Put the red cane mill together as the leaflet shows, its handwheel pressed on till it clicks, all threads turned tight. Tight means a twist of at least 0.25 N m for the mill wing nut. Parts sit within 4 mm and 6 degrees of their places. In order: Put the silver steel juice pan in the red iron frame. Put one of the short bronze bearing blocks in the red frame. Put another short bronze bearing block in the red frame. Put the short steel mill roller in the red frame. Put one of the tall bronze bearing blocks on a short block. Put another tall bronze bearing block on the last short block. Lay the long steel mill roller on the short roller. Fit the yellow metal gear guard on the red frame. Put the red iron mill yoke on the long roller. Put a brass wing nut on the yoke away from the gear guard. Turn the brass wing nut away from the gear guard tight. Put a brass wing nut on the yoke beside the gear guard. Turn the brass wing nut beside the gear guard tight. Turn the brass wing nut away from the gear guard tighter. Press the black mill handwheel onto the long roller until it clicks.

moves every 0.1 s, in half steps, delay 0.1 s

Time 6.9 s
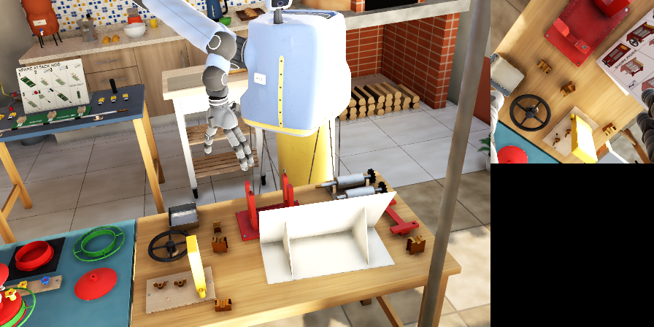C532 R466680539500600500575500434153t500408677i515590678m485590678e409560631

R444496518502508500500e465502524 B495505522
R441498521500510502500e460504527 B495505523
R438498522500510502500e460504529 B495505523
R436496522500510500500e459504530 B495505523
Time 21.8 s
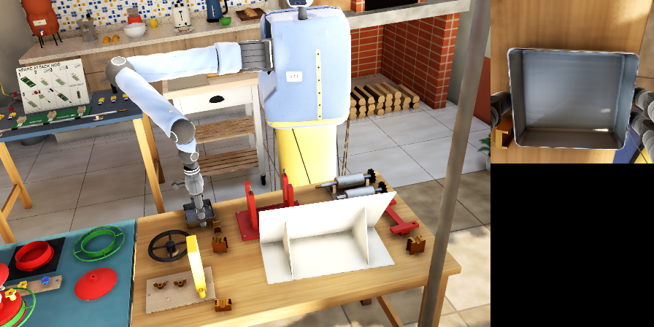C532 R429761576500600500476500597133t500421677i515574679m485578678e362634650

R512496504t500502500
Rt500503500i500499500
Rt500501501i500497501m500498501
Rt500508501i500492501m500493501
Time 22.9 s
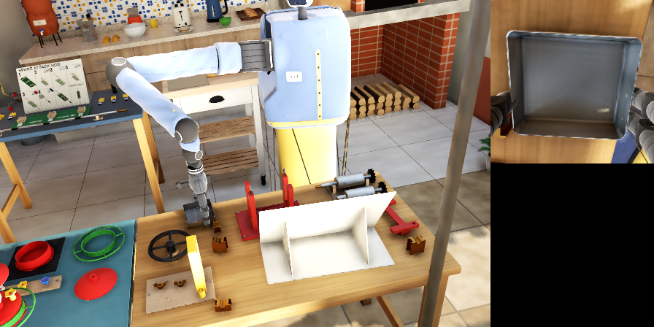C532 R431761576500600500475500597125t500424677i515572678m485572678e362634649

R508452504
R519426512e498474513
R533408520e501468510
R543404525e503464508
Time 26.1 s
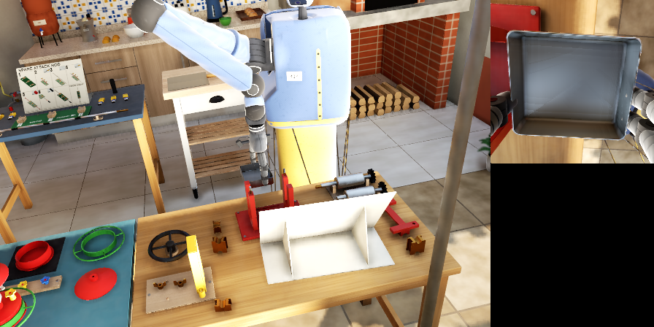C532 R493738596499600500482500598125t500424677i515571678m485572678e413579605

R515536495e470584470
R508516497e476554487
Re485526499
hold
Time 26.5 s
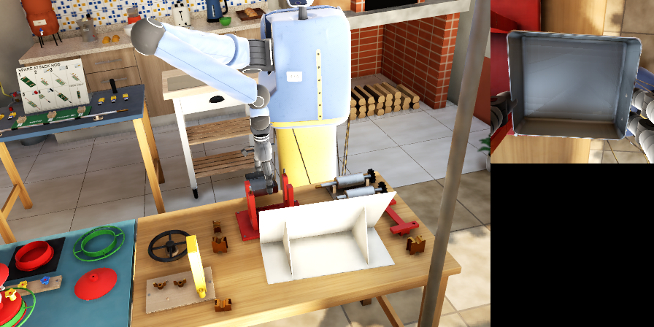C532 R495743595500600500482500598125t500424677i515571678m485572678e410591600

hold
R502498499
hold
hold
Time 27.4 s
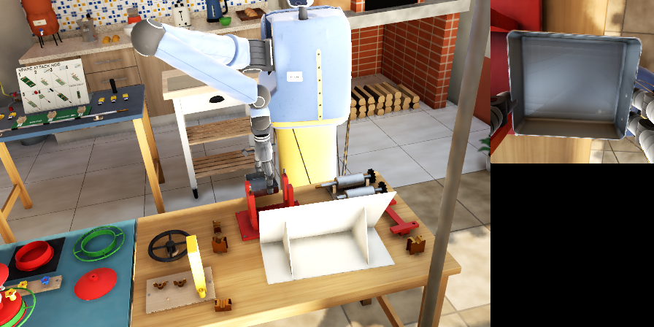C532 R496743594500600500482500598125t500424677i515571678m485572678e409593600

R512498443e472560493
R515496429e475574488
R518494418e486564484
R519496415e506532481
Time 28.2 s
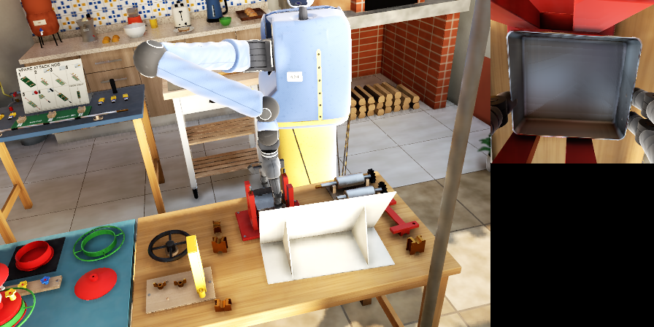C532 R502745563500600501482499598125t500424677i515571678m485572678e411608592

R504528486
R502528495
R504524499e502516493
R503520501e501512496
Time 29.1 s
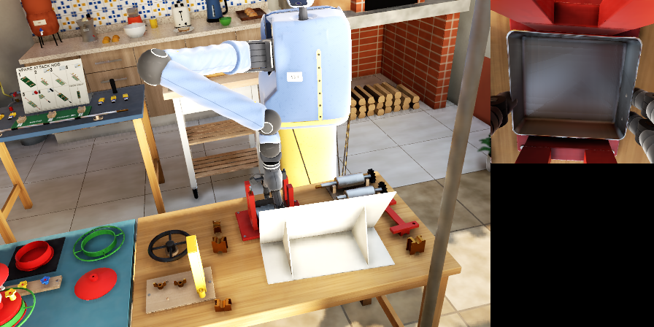C532 R502754561500600500482500598125t500424677i515571678m485572678e413613589

hold
R503494501
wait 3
R503500501
R503504501
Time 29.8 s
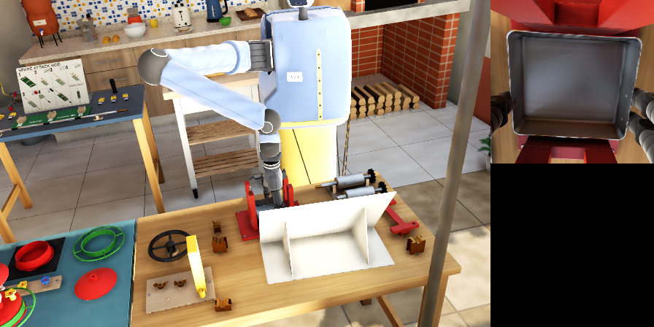C532 R502753561500600500482500598125t500424677i515571678m485572678e413613589

R501508502
R501508502
R501508502
R503508501
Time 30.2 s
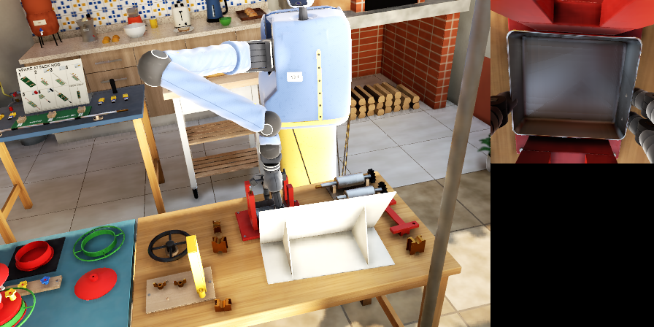C532 R502756561500600500482500598125t500424677i515571678m485572678e413615588

R503506503
R503504503
R501504502
R501504502
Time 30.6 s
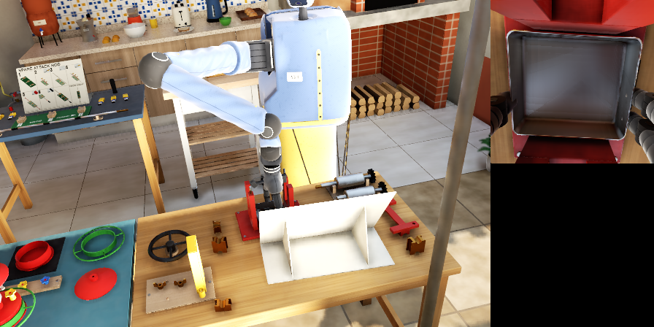C532 R502758561500600500482500598125t500424677i515571678m485572678e413616587

R503496501
hold
hold
hold
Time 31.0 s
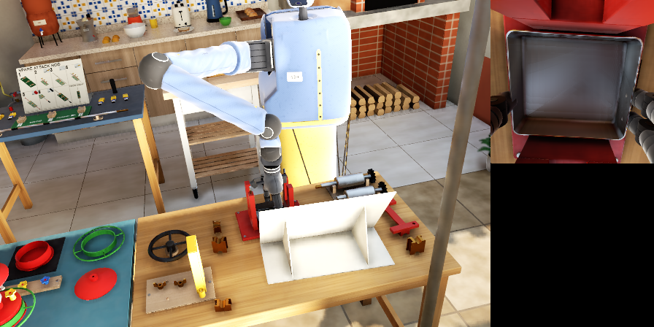C532 R502758561500600500482500598125t500424677i515571678m485572678e413616587

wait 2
R501498502t500513501i500489501m500490501
Rt500506501i500495501m500495501
Rt500499500i500501500m500501500
Rt500498500i500502500m500502500
Rt500498500i500503500m500503500
Rt500497500i500504500m500504500
Rt500495500i500507500m500506500
Rt500497500m500505500
Rt500499500
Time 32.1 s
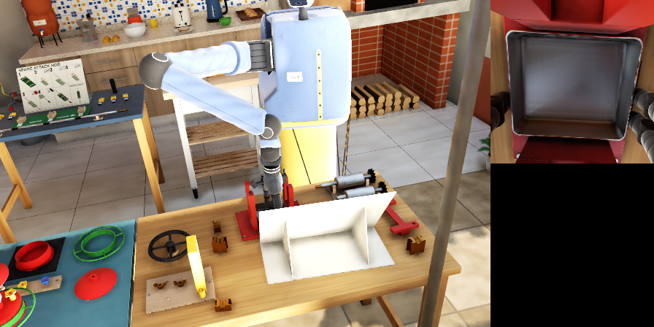C532 R502758561500600500482500598138t500418677i515578678m485578678e413616587

hold
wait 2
R503476501
R503454501t500506500i500495500m500496500
R503436497500502500500t500514500i500488500m500489500
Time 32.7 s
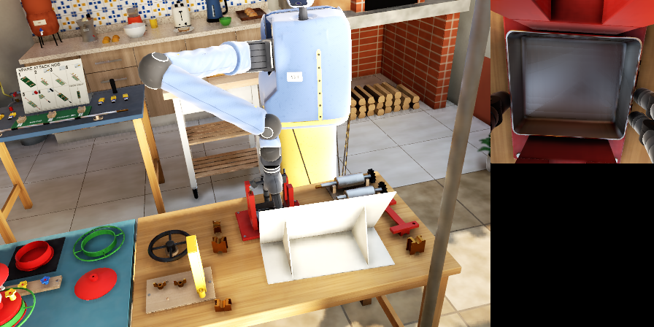C532 R502755561500600499482500598140t500418677i515580678m485580678e412614589

R502430493500508500500i500488500m500489500
R498416482500518500500i500488500m500489500e488452525
R490406476502528499500t500504500i500488500m500489500e484448533
R480408473501534497500t500503500i500488500m500489500e475458538
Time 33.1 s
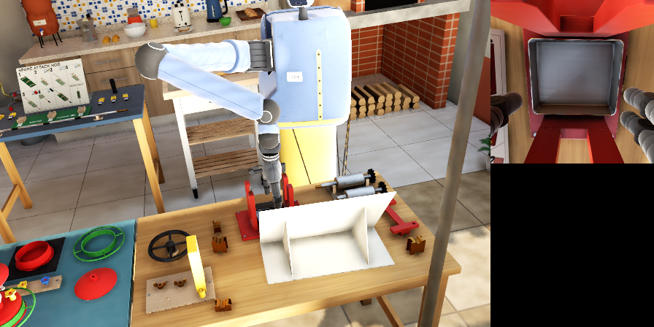C532 R501739558500600499491501600113t500431677i515566678m485567678e410604594

R471422476499536498500t500505500i500488500m500489500e466470542
R461436480499536498500t500507500i500488500m500488500
R456446484502536499500t500509500i500488500m500488500
R453456487502536499500t500509500i500488500m500488500
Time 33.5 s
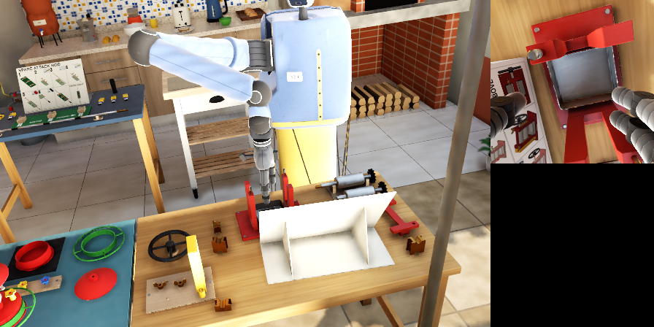C532 R494724553502600499517501598093t500438677i515552678m485553678e403599603

R450460490499536498500t500509500i500488500m500488500
R445470494499536498500t500509500i500488500m500488500
R444476496500538500500t500510500i500495500m500489500e460504542
R442484499500538500500t500512500i500495500m500495500e463504540
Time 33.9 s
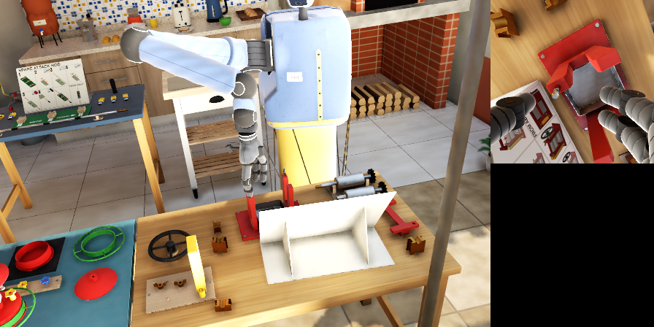C532 R483717550503600499543500590068t500449677i515538678m485539678e394599612

R442488499498536501500t500512500i500497500m500496500
R443496501497536499500t500507500i500499500m500499500
R442502503499536498500t500502499i500496499m500495499
R443510505500536500500t500503500i500499500m500499500
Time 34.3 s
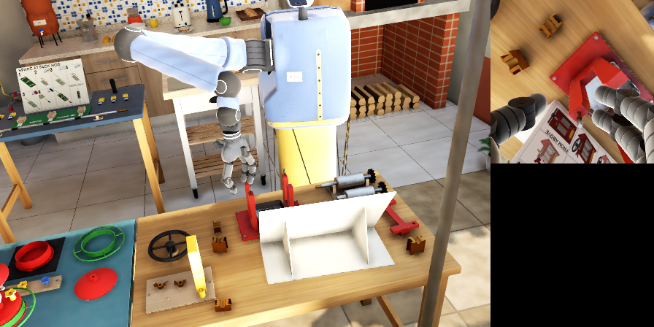C532 R470715550504600497566500575052t500460677i515535678m485535678e385602621

R443516507498536501500t500504499i500498499m500497499e465524538
R446524508498536501500t500509498i500495499m500495499e465526538
R448530510497536499500t500501500i500500501m500499500e465532538
R453538510497536499500t500504500i500497500m500497500
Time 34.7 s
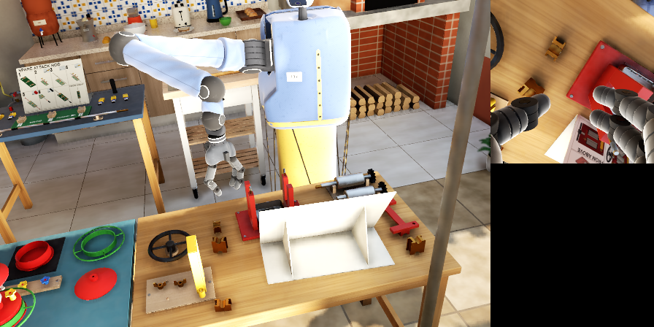C532 R457720551504600495584500555042t500466675i515531677m485530677e378607629

R455548511498538501500t500499501i500503501m500504501
R462558511498536501500
R468568511498536501500t500498501
R476572510498532501500i500501500e482540510
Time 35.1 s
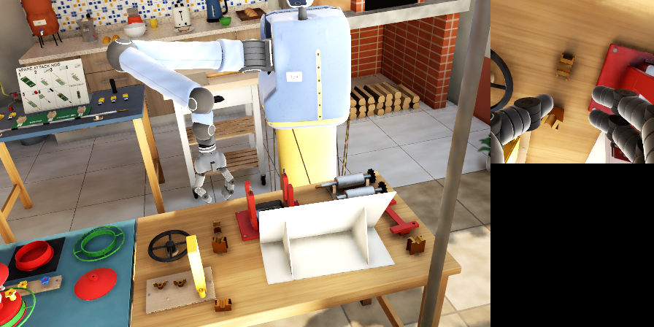C532 R448732553503600493595500530045t500466676i515533678m485533678e373616633

R486570509498526501500e490534501
R496558506498518501500e494532496
R500544506498510501500e495526498
R503522503
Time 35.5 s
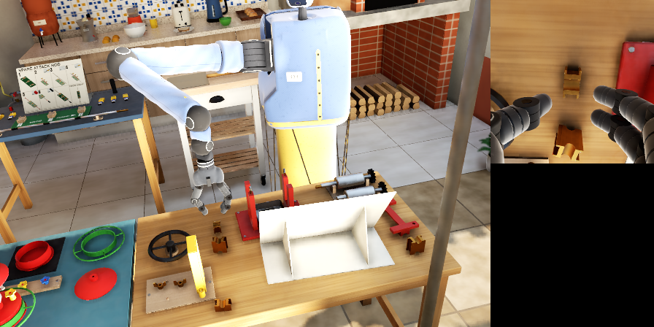C532 R445746554501600492599500514047t500465677i515533678m485534678e372622632

R503506503498502501500
hold
hold
hold
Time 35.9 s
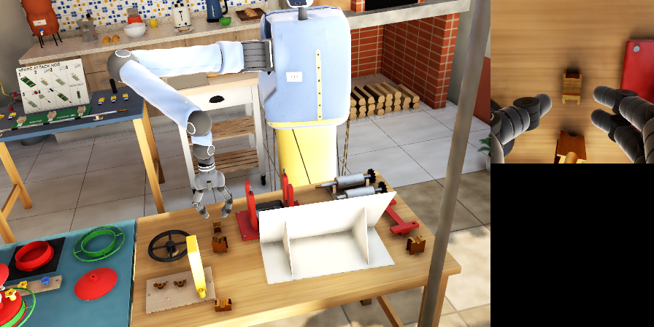C532 R445748554501600491599500512047t500465677i515533678m485534678e372622632

R500508500
R500522500499498498500
R502540499e493544498
R502550499t500505500i500496500m500496500e495556493
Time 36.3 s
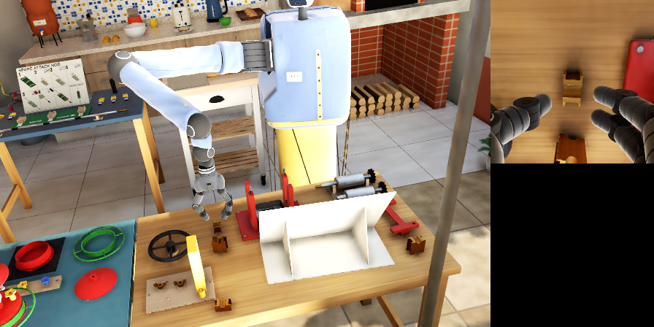C532 R445753554502600491599499513047t500465677i515533678m485534678e372626631

R500546500i500495500m500495500
R503536501t500506500m500495500
R503524501t500505500i500495500m500495500
R503516501t500504500i500495500m500495500
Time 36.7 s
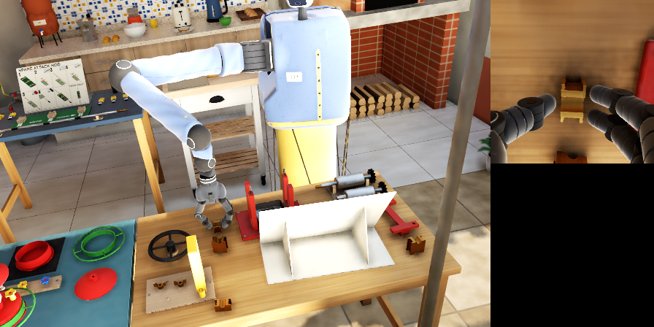C532 R445762553502600491599499513035t500471677i515528678m485528678e372632629

R501508502t500506498i500496499m500495499
Rt500502500i500498500m500498500
hold
Rt500502501i500497501m500497501
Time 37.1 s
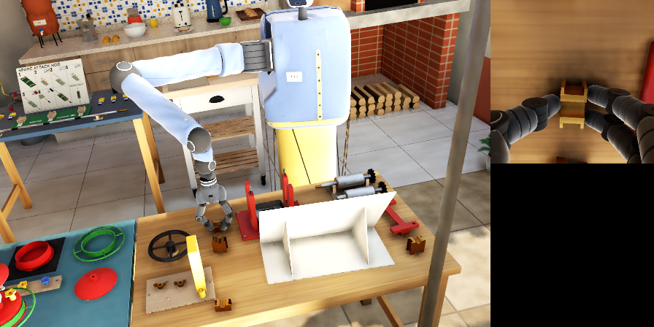C532 R445763553502600491599499513028t500475677i515525678m485525678e372633629

Rt500504500i500496500m500495500
Rt500505500i500496500m500494500
Rt500500499i500499500m500499500
Rt500509497i500494498m500492497
Rt500518492i500487495m500485494
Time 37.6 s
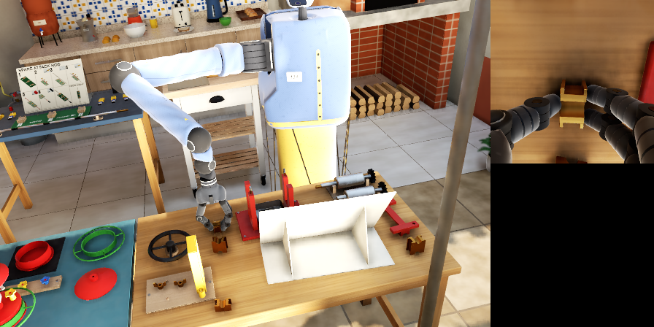C532 R445763553502600491599499513025t500476677i515523678m485523679e372633629

Rt500525489i500481493m500480492
hold
Rt500523490
hold
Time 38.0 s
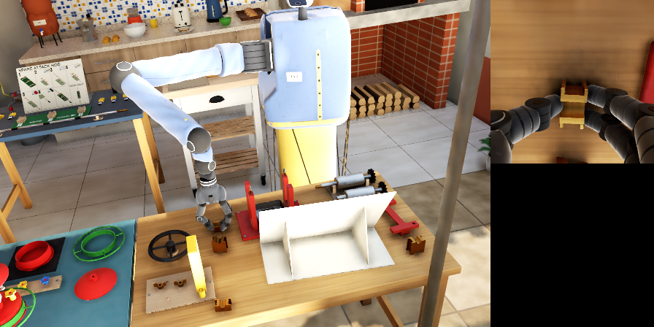C532 R445763553502600491599499513022t500478676i515522677m485522678e372633629

hold
R503470503
R505442502
R513412500e500462511
R521396499501498502500e504452505
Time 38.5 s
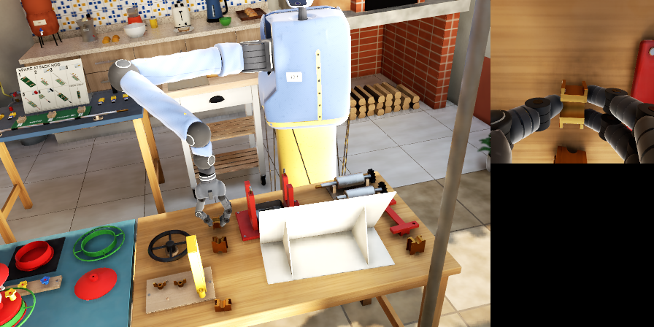C532 R445753554502600491599499513022t500478676i515522677m485522678e371629632

R532390500e508452499
R542392500500498500500e513454495
R552398503e518452490
R561406510502498499500e523454481
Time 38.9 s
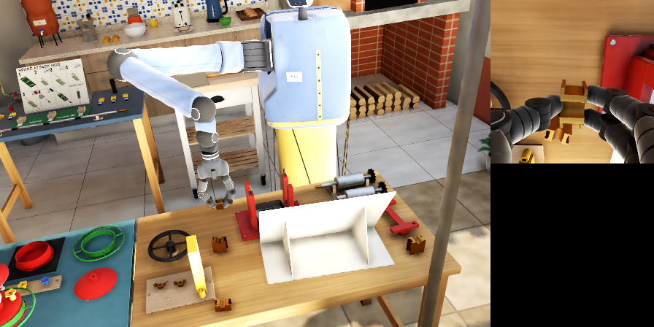C532 R453732554502600490599499514022t500478676i515522677m485522678e374618631

R569414520502496499500e523456481
R575426527502494499500e526456478
R573448521502494499500e537446472
R571466509502494499500e541446466
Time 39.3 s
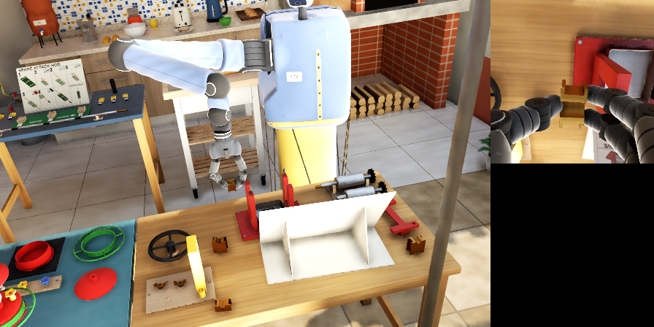C532 R468717558502600491598499518022t500478676i515522677m485522678e380607626

R566482494e541466460
R560494485e536486458
R540502488500498500500e523500469
R521504495e509504484
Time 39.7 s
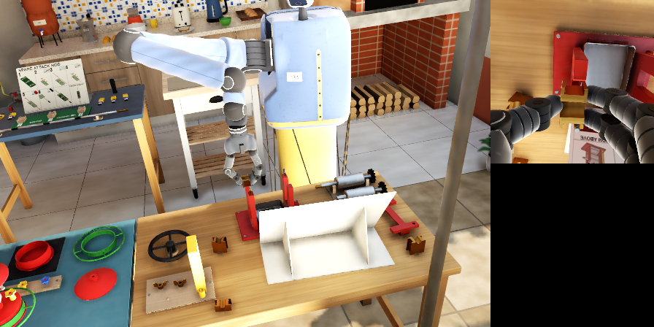C532 R479716556502600492598499519022t500478676i515522677m485522678e388601617

R509500501
hold
hold
hold
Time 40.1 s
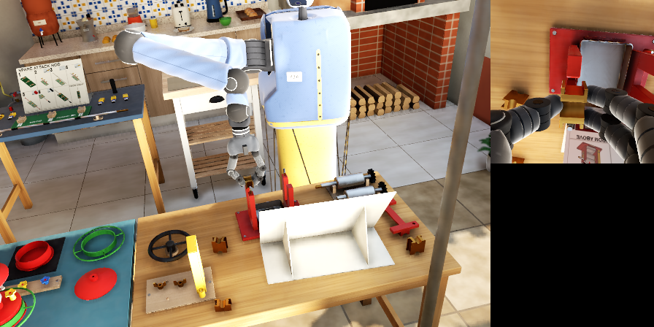C532 R480717556502600492598499520022t500478676i515522677m485522678e389601616

hold
R503502501
R501506504501500497500
R500508506
R499506504
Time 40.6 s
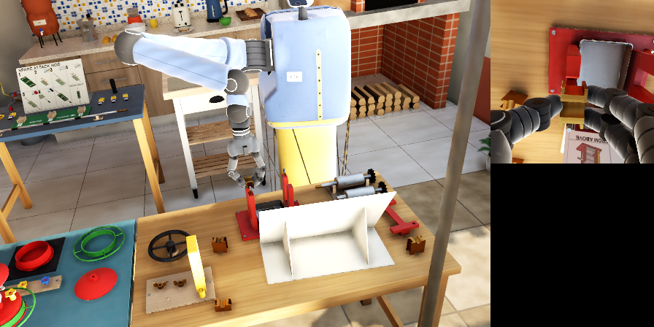C532 R480718556504600492598498520022t500478676i515522677m485522678e388603617

R501506504
R503506501
R503508501
R503508501
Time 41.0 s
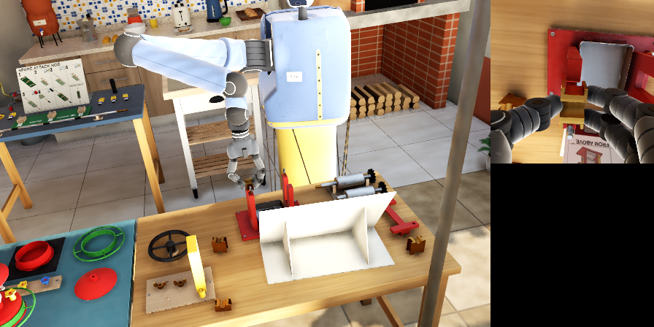C532 R480720556504600492598498520022t500478676i515522677m485522678e388604616

R503508501
R503506503
R503504503
hold
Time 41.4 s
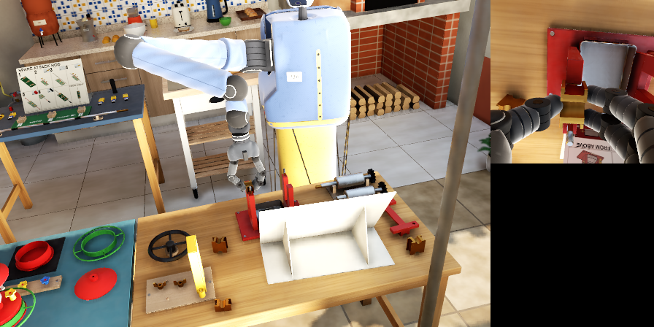C532 R480723556504600492598498520022t500478676i515522677m485522678e388606616

hold
R503498501
R503512501
R503528501e500516494
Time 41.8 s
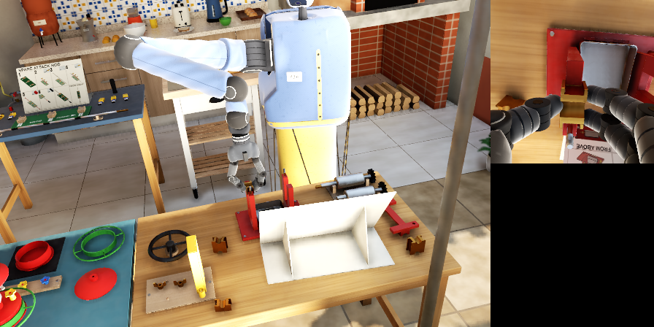C532 R480724556504600492598498520022t500478676i515522677m485522678e388606615

R503542501e500524489
R503550501e500532487
R503554503e498534488
R503552503e500536487
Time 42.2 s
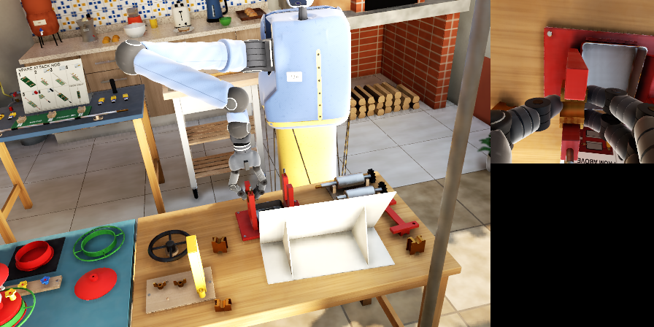C532 R480735556503600493598498520022t500478676i515522677m485522678e389611612

R503542501e495528493
R503534503
R503524503
R501518502
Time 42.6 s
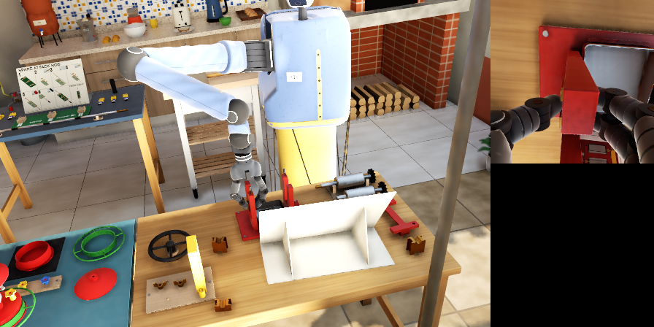C532 R480743556504600492598498520022t500478676i515522677m485522678e389616610

R503512501
R503508501
hold
hold
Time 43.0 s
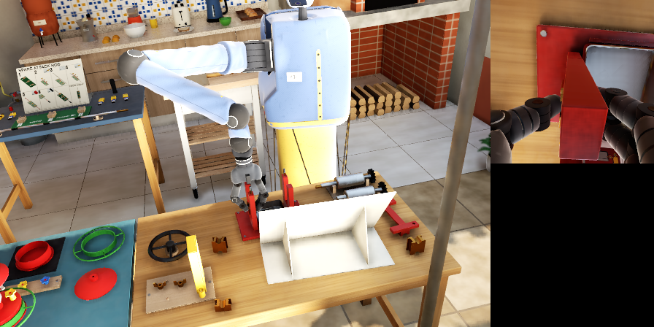C532 R480746556504600492598498520022t500478676i515522677m485522678e389618609

hold
R503500501t500512496i500491497m500490497
Rt500499500i500499500m500499500
Rt500498500i500501500m500501500
Rt500498500i500503500m500503500
R501500502t500497500i500504500m500504500
Rt500495500i500506500m500507500
Rt500495500i500504500m500505500
